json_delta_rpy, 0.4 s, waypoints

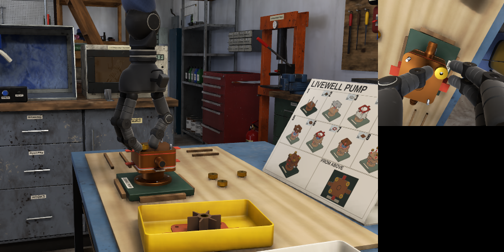R 529 -14 135, 0 0 -100, -99 -14 0, 28, tips 0 -26 177, 15 24 178, -15 25 178. Base. Camera 152 -927 331, 47 87 -16, 88 -47 1

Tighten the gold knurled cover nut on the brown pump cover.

{"arm": {"position": {"x": 0.2, "y": 2.1, "z": 0.5}, "rotation": {"roll": 0.1, "pitch": -0.1, "yaw": 44.8}, "thumb": {"thumb_x": 0.0, "thumb_y": -0.5, "thumb_z": -0.3}, "index": {"index_x": 0.0, "index_y": 0.1, "index_z": -0.1}, "middle": {"middle_x": 0.0, "middle_y": 0.6, "middle_z": -0.1}}}
